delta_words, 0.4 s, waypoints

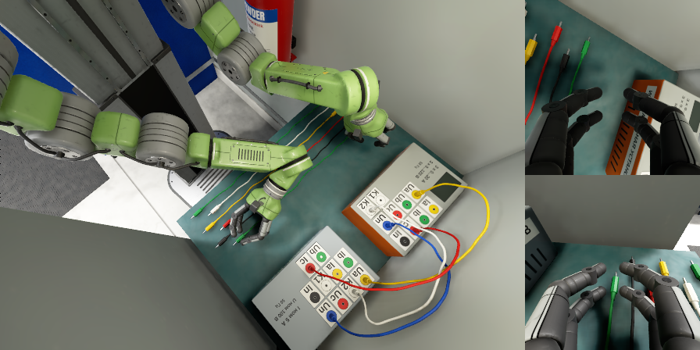R -97 711 50, -56 47 -68, -78 -1 63, 16, tips 18 -15 147, 18 17 147, -18 17 147, -18 -17 147. L 259 633 309, 45 89 7, 81 -38 -44, 27, tips 18 22 147, 18 -21 147, -18 -21 147, -18 22 147. Base. Camera 746, -6 95 30, 100 6 0

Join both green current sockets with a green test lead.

R right 1 down 11 tipaway 0 close 4t500501499i500497499m500497499r500503499 L up 1 close 1t500500500i500500500m500501500r500500500
